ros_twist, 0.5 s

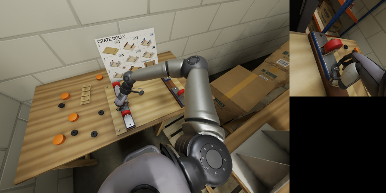R 416 -14 47, 0 0 -100, -42 91 0, 11, tips 15 22 91, 15 54 92, 6 38 52, -8 36 47. Base. Head -23 57. Camera 115 -29 593, 50 -21 -84, -39 -92 0

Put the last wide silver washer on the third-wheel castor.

twist: {linear: {x: 0.000, y: 0.000, z: 0.000}, angular: {x: 0.00, y: 0.00, z: 0.00}}
gripper: {position: 0.014}
thumb: {thumb_x: 0.000, thumb_y: -0.016, thumb_z: 0.005}
index: {index_x: -0.002, index_y: 0.018, index_z: 0.004}
middle: {middle_x: 0.000, middle_y: 0.000, middle_z: 0.000}
ring: {ring_x: 0.000, ring_y: 0.000, ring_z: 0.000}
cmd_vel: {linear: {x: 0.000, y: 0.000}, angular: {z: 0.000}}
head: {pan: 0.00, tilt: 0.00}
